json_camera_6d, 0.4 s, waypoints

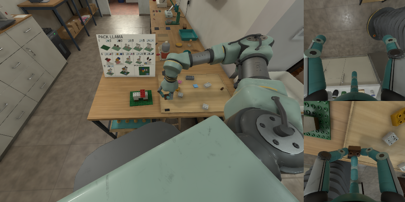R 96 -29 638, 0 56 83, 98 18 -13, 21, tips 0 -24 146, 19 13 146, -6 4 140. L -521 179 204, 0 56 83, 89 -38 25, 142, tips 0 82 147, 71 -41 147, -71 -41 147. Base. Head -27 56. Camera 1437, 0 -56 -83
{"right": {"position": [0.096, -0.029, 0.638], "rotation": [0.221, -0.810, 0.543, 0.975, 0.182, -0.125], "gripper": 0.021, "thumb": [0.000, -0.024, 0.146], "index": [0.019, 0.013, 0.146], "middle": [-0.006, 0.004, 0.140]}, "left": {"position": [-0.521, 0.179, 0.204], "rotation": [-0.452, -0.740, 0.498, 0.892, -0.375, 0.252], "gripper": 0.142, "thumb": [0.000, 0.082, 0.147], "index": [0.071, -0.041, 0.147], "middle": [-0.071, -0.041, 0.147]}, "base": [0.000, 0.000, 0.000], "head": [-0.468, 0.978]}

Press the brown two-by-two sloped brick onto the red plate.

{"right": {"position": [0.051, -0.050, 0.634], "rotation": [-0.384, -0.766, 0.516, 0.923, -0.318, 0.215], "gripper": 0.006, "thumb": [0.000, -0.012, 0.141], "index": [0.010, -0.003, 0.139], "middle": [-0.008, 0.005, 0.141]}, "left": {"position": [-0.520, 0.179, 0.204], "rotation": [-0.452, -0.741, 0.497, 0.892, -0.375, 0.252], "gripper": 0.142, "thumb": [0.000, 0.082, 0.147], "index": [0.071, -0.041, 0.147], "middle": [-0.071, -0.041, 0.147]}, "base": [0.000, 0.000, 0.000], "head": [-0.467, 0.978]}
